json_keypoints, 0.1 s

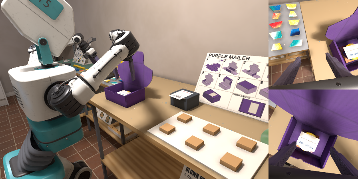R 498 13 154, 15 2 -99, 29 -96 3, 113. L 497 279 174, 45 -16 -88, -13 -98 12, 84. Base. Camera -133 -814 460, 60 72 -35, 74 -66 -8
{"right": {"points": [480.1, 10.7, 272.4, 478.6, 76.5, 152.0, 516.8, -51.2, 155.5]}, "left": {"points": [443.0, 298.4, 279.4, 490.5, 227.7, 180.4, 504.4, 329.6, 168.4]}, "base": [0.0, 0.0, 0.000]}

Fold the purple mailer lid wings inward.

{"right": {"points": [486.9, -16.7, 303.5, 471.9, 44.7, 181.6, 535.5, -72.3, 187.8]}, "left": {"points": [456.9, 285.1, 303.4, 485.8, 216.2, 196.2, 521.9, 313.3, 193.6]}, "base": [0.0, -0.1, 0.000]}
